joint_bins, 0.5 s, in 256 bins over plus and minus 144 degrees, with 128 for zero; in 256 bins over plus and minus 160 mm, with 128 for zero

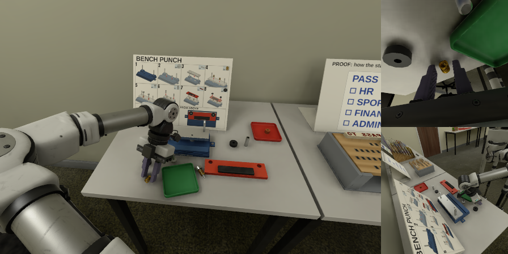R joints -69 108 101 111 70 105 -12, 586 170 19, -47 23 -85, -44 -90 0, 28. Torso joints 494. Base. Head 5 40. Camera 255 7 515, 76 6 -64, 8 -100 0

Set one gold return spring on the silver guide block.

128 128 128 128 128 128 128 18 128 128 128 128 128 128
